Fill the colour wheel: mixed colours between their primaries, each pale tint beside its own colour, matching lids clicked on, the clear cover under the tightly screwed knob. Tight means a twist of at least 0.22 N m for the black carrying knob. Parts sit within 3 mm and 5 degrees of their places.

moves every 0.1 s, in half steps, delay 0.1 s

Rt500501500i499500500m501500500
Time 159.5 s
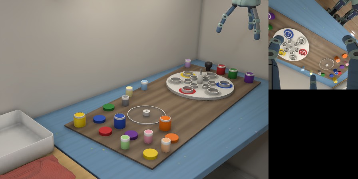C524 R602578556501600500437500423142t500418647i571541647m429541647e620492475

R492508493t500512500i490494500m510494500
R481520482
R470532468t500511499i491495499m509495499
R461540460t500507499i491495499m509495499
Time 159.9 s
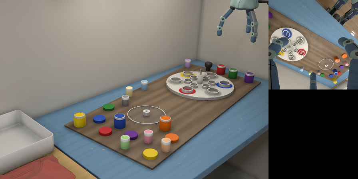C524 R599581554501600500437500423126t500429647i561535647m439535647e620492475

R454546456t500506500i490495500m510495500
R453548454t500505500i490494500m510494500
R455546455t500505500i489494500m511494500
R457546456t500507500i490494500m510494500
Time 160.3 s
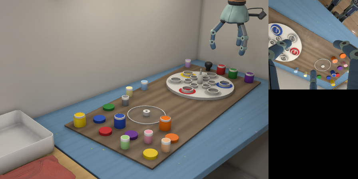C524 R589591544501600500437501423104t500437647i550529647m450529647e620492472

R457548456t500508500i490494500m510494500
R454548456t500509500i490494500m510494500
R454546456t500509500i490494500m510494500
R455546455t500509500i491495500m509495500
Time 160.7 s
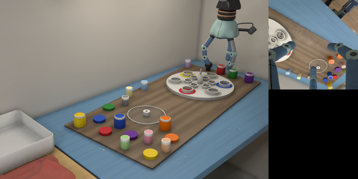C524 R579601535501600500437501423079t500447646i538522647m462522647e619492473

R455546455t500510500i496497500m504497500
R455546455t500512500i496498500m504498500
R455548455t500504500i499499500m501499500
R455548455t500507499i487493497m513493497
